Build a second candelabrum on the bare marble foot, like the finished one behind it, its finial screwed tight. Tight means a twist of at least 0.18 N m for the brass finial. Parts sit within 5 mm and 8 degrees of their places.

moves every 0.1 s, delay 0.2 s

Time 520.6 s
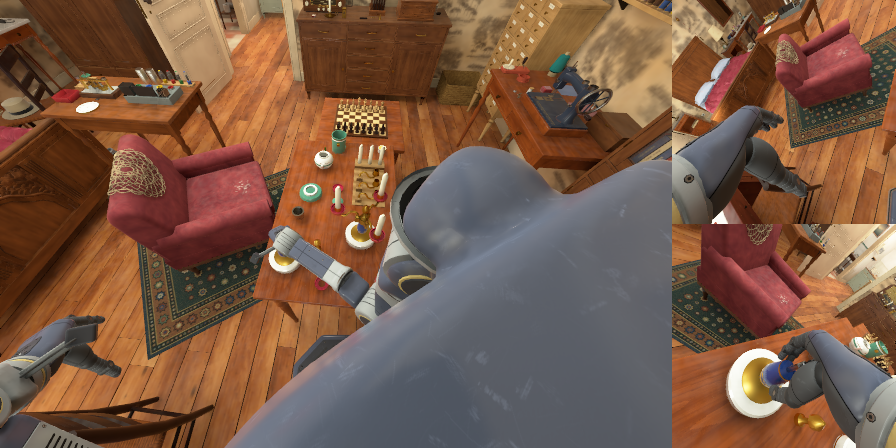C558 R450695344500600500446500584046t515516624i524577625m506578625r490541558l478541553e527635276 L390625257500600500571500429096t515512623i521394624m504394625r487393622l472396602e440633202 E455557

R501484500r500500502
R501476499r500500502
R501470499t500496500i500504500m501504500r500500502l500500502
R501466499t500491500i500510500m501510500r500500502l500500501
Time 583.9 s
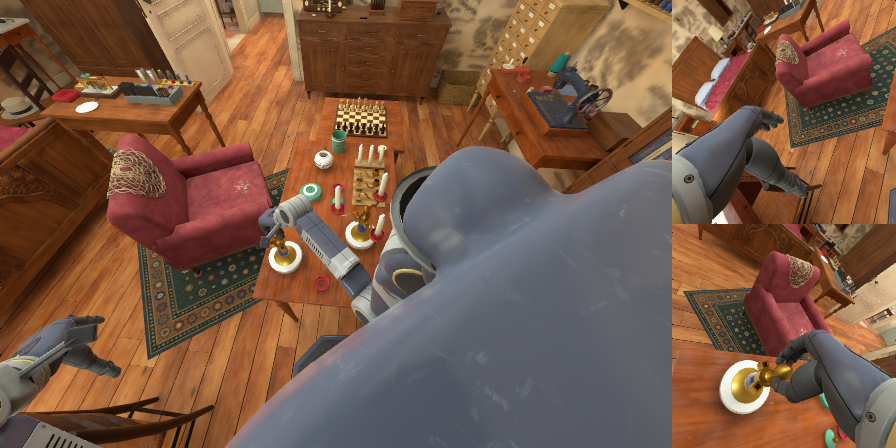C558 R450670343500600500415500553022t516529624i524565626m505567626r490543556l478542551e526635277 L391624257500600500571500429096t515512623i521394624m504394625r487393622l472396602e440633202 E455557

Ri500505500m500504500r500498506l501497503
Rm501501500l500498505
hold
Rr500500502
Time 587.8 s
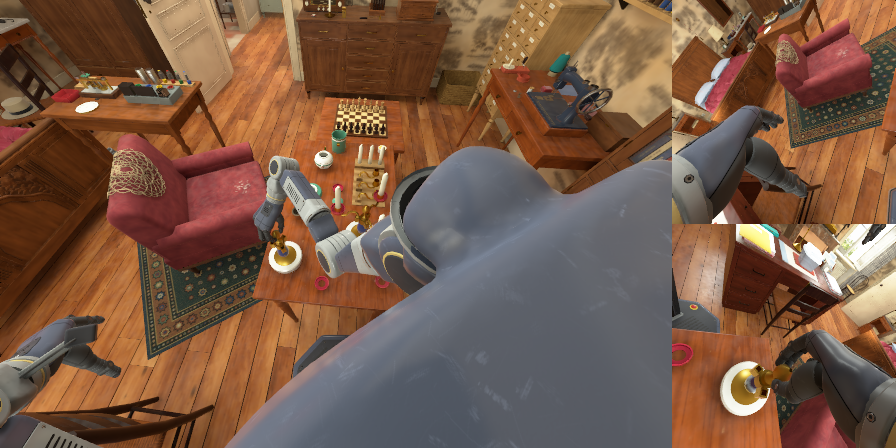C558 R450670344501600499440500420021t515527625i524561625m506564625r490540563l479539557e504624305 L390624257500600500571500429096t515512623i521394624m504394625r487393622l472396602e440633202 E455557

R501500499500484500500t499506499i500498500m500498500r500500502l500500502
R500500499500489500500t501519495i499491498m499491497r499500500l500501500
R501499499500497500500t502530489i498486495m499486494r500500497l501501497
R501499499500502501500t502533487i497485494m499486494r500500497l501501497
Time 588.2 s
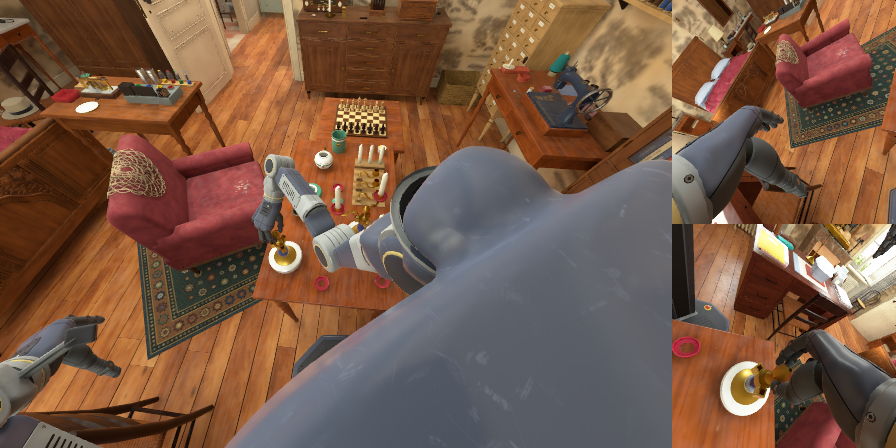C558 R450670344501600499455500411022t516527625i524562626m506564625r490540565l478539559e502621308 L390624256500600500571500429096t515512623i521394624m504394625r487393622l472396602e440633202 E455557

R500499499500503501500t502533487i497484494m500486494r500500497l501501498
R500499499500503500500r500500497l500500498
R500499499500503500500l500500498
R500499499500503500500m499485493r500500497l500500498
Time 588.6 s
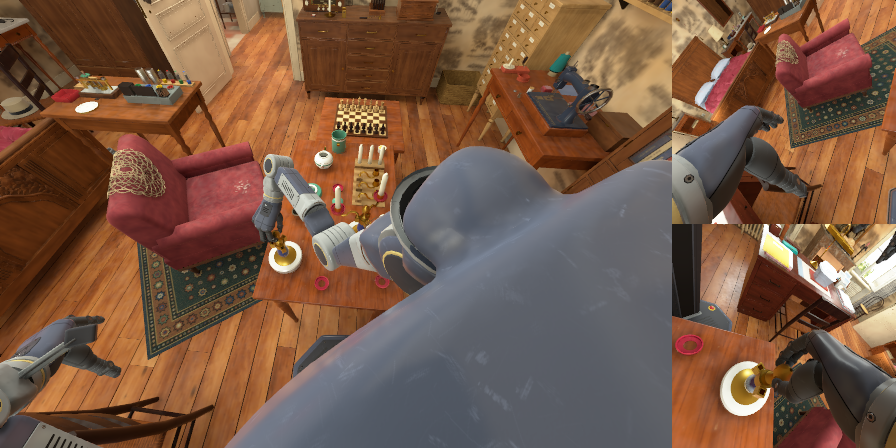C558 R450670344500600499453500412018t516529624i523561625m506563625r490540562l479540556e502622308 L391624256500600500571500429096t515512623i521394624m504394625r487393622l472396602e440633202 E455557

R500499499500504500500
R500499499501511500500r500501497l500501498
R500499499501520500500
R500499499500524500500
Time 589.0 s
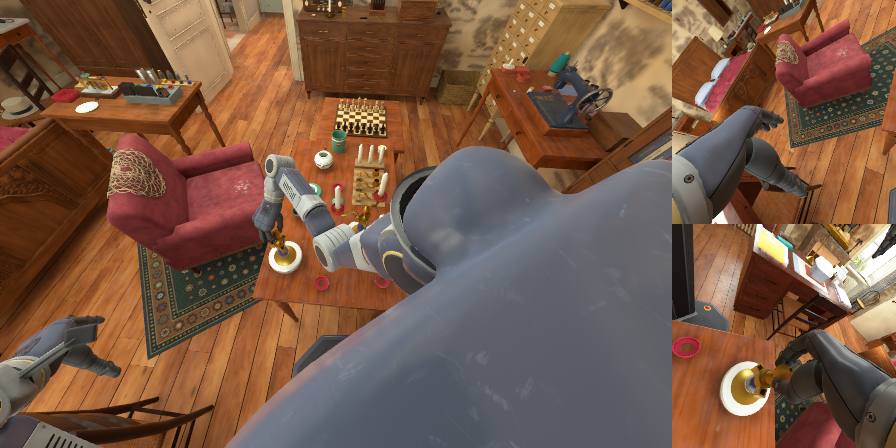C558 R450670344501600499447500415018t515529624i524561625m506563625r490540559l479540553e503623306 L390624256500600500571500429096t515512623i521394624m504394625r487393622l472396602e440633202 E455557

R500499499500525500500t504532487r499501499l500501499
R500499499500525500500
R500499499500524500500
R501499500501516500500t506532486i498486494r500502499
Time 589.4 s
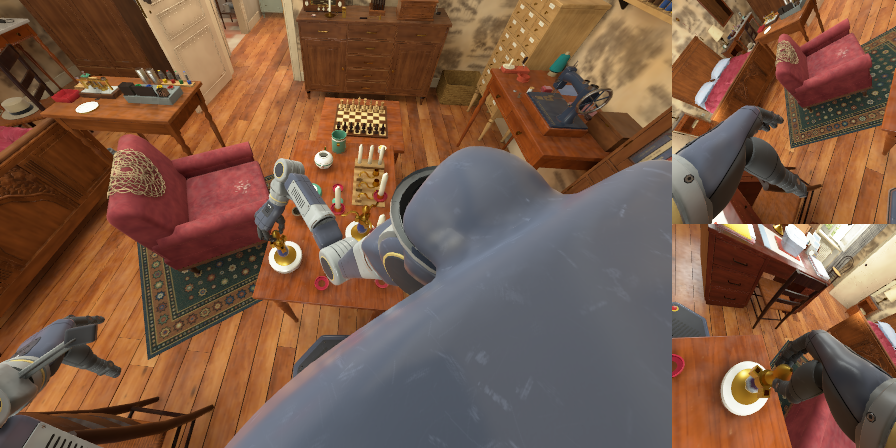C558 R450670344501600499420500439018t514529624i524560625m506563625r490542557l478542552e508628298 L390624257500600500571500429096t515512623i521394624m504394625r487393622l472396602e440633202 E455557

hold
R500499500t508532487
hold
Rt507526490i497489496m499487494
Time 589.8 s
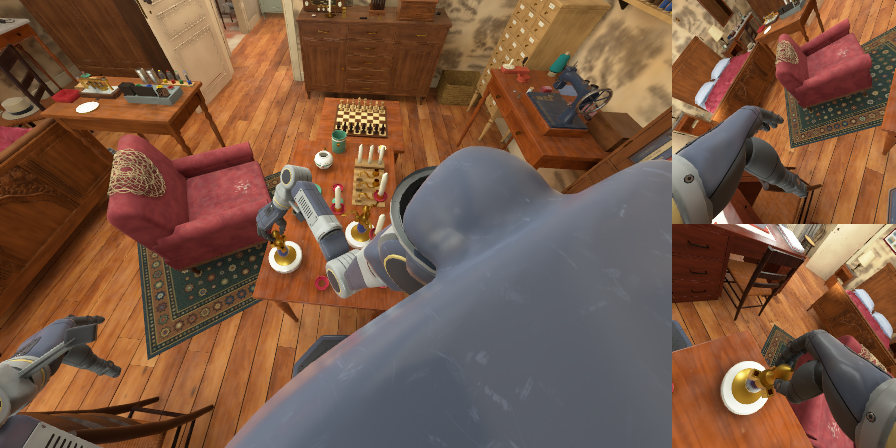C558 R450670344501600500411500455017t512529624i525559625m507564625r490543556l478542551e510630295 L390624257500600500571500429096t515512623i521394624m504394625r487393622l472396602e440633202 E455557

R501499500500497500500t502510497i499496498m500495498
R501499500500494500500t500499500i500501500m500501500
R500499500500488500500t500498500i500502500m500502500
R500499499500483500500t502506499i499499500m499498499r500497510l501497508
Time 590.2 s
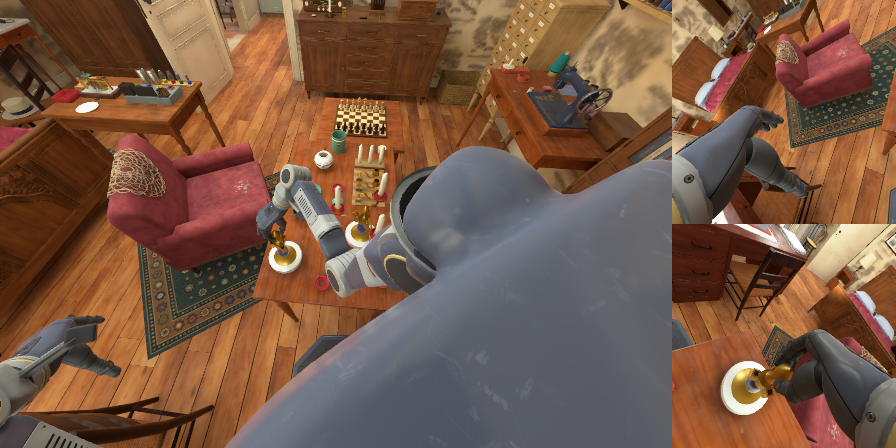C558 R450670344501600499413500451020t513528624i525561625m507565625r490543556l478542551e509629296 L390624257500600500571500429096t515512623i521394624m504394625r487393622l472396602e440633202 E455557

R501499499500489500500t503520495i498493498m499492497r500497508l501497507
R501499499500498500500t503531490i497487496m499486495r500499504l501499503
R500499499500502500500t503534486i497484494m499485494r500500497l501500498
R500499499500502500500t502533487
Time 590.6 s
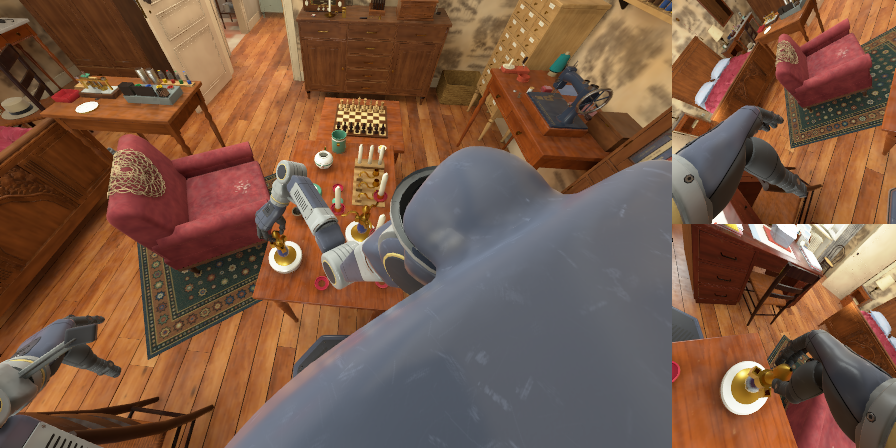C558 R450670344501600500421500439018t515530624i524562625m506564625r490541563l479539558e507628299 L390624256500600500571500429096t515512623i521394624m504394625r487393622l472396602e440633202 E455557

R500499499500503500500r500500497l500500498
R500499499500503500500r500501497l500500498
R500499499500503500500t502533486l500501498
R500499499500504500500
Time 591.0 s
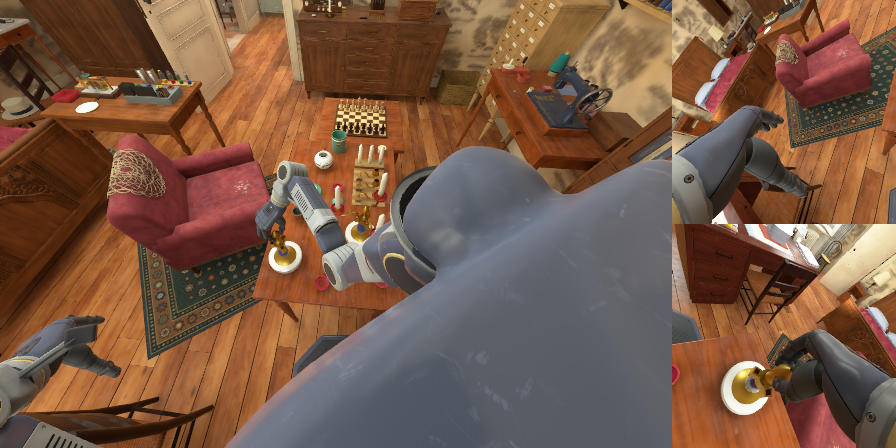C558 R450670344501600499418500442017t514530625i524561625m505564625r490541559l479540554e508628298 L390624257500600500571500429096t515512623i521394624m504394625r487393622l472396602e440633202 E455557

R500499499500511501500r500501498l500501498
R500499499501520501500
R500499499501524500500
R500499500500525500500
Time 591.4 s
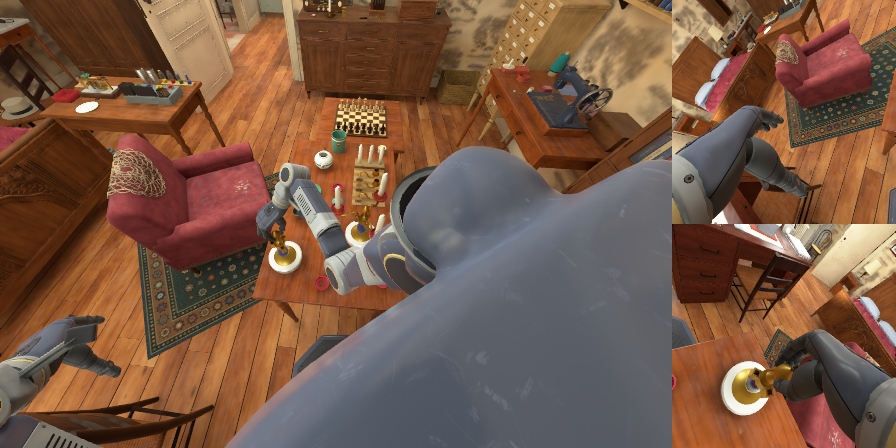C558 R450670343500600500410500457017t513530624i524560625m505564625r490542557l478541552e510630294 L390624257500600500571500429096t515512623i521394624m504394625r487393622l472396602e440633202 E455557

R500499500500526500500m500484493r499501499l500501499
R500499500500524500500
R500499500500515500500
R501499500501506500500
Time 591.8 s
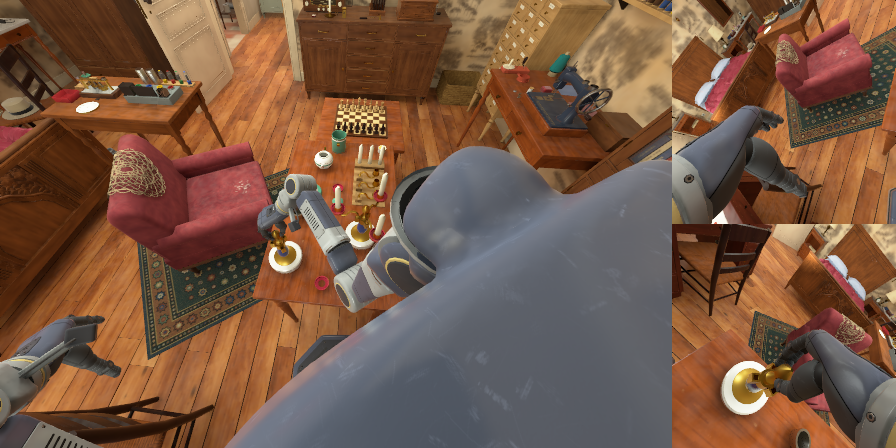C558 R450670343500600499400500493017t511530624i524560625m505565625r490543556l478542551e516633286 L390624257500600500571500429096t515512623i521394624m504394625r487393622l472396602e440633203 E455557

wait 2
Rt504519494i498493497m500490496
Rt500502500i500499500m500499500
R501499501t500499500i500501500m500501500
Rt500498500i500502500m500502500
Rt500497500i500504500m500503500
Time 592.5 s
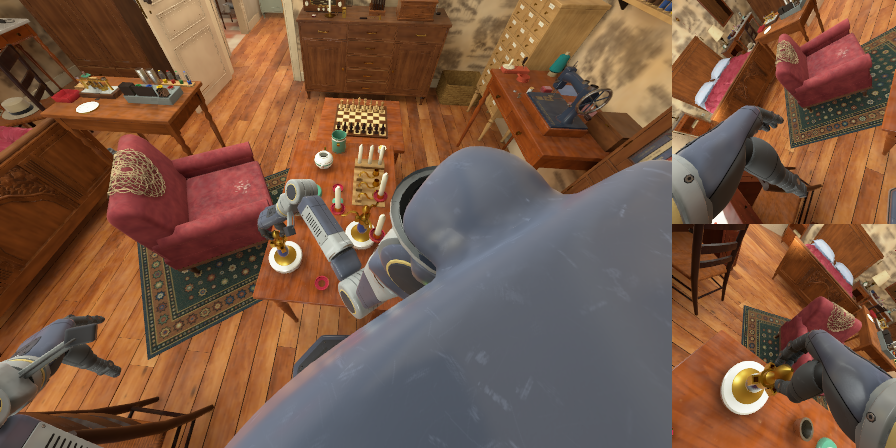C558 R450670343500600500400500499020t510529625i524561625m506566626r490543556l478542551e517633285 L390624257500600500571500429096t515512623i521394624m504394625r487393622l472396602e440633203 E455557

Rt501493500i500508500m500507500r500499502l500499501
Rt503494500i500510500m500506500r500498504l500499504
Rt503497500i499506500m500502500r500499503l501497504
Rt503500500r500499506l501499505
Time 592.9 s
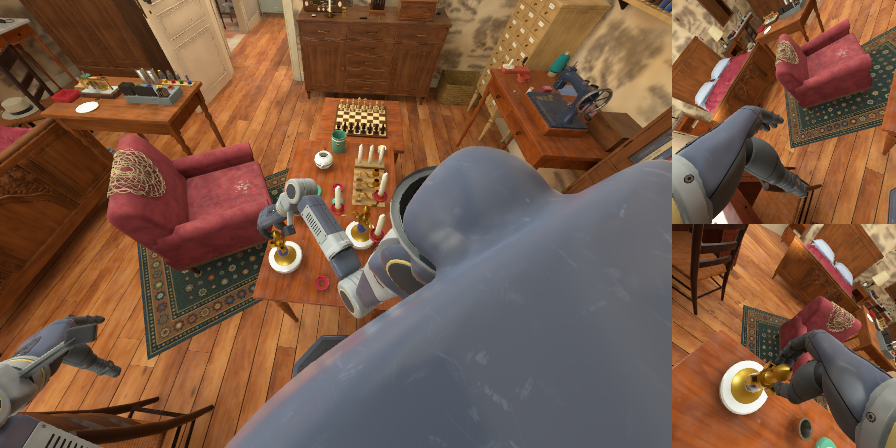C558 R450669344500600500400500499031t511523625i524567625m506571626r490542557l478541551e517633285 L390624257500600500571500429096t515512623i521394624m504394625r487393622l472396602e440633202 E455557

hold
Rr500500504l500500503
Rr500500502
Rr500500502l501500502
